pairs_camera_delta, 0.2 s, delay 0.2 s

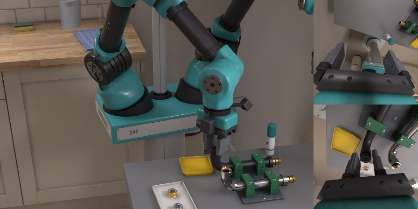R 155 109 1254, 2 91 42, 70 29 -65, 31. L 481 -97 1299, 2 91 42, -95 15 -29, 94. Camera 730, -2 -91 -42

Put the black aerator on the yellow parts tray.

R: position x=+0 y=+0 z=+0 rotation rx=+0.9 ry=+44.7 rz=+20.8
